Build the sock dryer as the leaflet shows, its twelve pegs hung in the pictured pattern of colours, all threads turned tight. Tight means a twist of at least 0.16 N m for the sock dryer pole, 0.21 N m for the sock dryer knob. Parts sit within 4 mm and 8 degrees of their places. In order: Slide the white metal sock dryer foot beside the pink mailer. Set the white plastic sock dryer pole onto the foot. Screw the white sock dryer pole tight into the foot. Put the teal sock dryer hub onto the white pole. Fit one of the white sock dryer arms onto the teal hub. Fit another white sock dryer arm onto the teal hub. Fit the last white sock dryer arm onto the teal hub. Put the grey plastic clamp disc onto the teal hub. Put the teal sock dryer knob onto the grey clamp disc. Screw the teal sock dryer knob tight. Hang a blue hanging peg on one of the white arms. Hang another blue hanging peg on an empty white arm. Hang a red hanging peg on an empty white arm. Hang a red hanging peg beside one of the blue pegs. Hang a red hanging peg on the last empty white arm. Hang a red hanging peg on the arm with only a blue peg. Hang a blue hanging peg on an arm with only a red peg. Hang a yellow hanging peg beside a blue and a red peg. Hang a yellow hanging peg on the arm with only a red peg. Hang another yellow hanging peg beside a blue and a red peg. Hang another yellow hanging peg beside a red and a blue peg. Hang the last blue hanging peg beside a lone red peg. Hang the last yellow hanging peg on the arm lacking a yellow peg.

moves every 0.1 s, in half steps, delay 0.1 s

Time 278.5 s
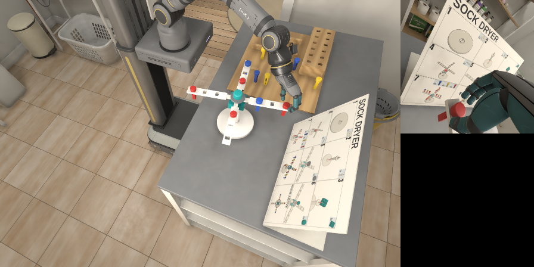C560 R560668374501600497545497411034t513516604i518563605m503562605e495608456

R478480600502494500500
R475518618502492500500
R474548626502492502500
R472560628504492502500
R472564628504492502500
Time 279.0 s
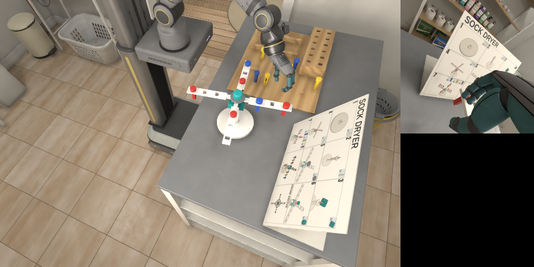C560 R556665393501600497549497413034t513516604i518563605m503562605e487597468

R472564628
R472564628504494502500
R474564628504492500500
R474566626504492500500
R475566618502492500500
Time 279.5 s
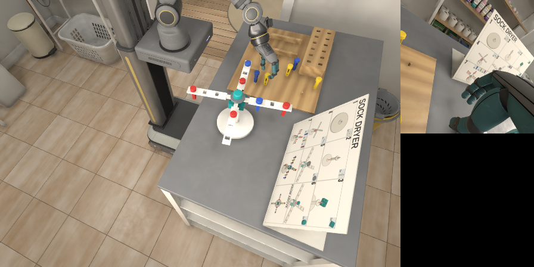C560 R550678420500600499553499415034t513516604i518563605m503562605e479591480

R479568590
R487564557
R493546528502500502500
R497526510
hold
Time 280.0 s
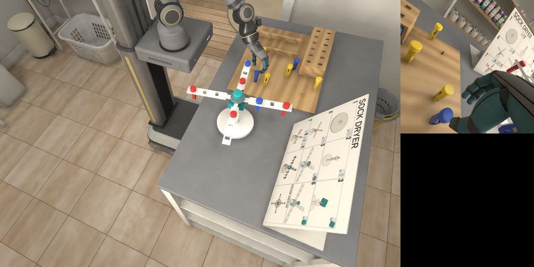C560 R546691437500600499556499417034t513516604i518563605m503562605e480591487

hold
hold
hold
R500514498
R500530500t500503500i500498500m500498500
R498542500t500508500i500492500m500492500
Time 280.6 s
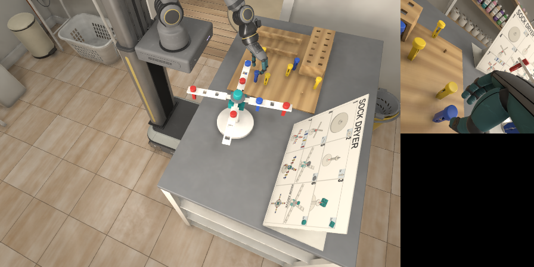C560 R546693437500600500556500417034t513516604i518563605m503562605e481592487

R500540500t500502500i500498500m500499500
R500528498t500505499i500497499m500499499
Rt500503500i500497500m500497500
hold
Rt500502501
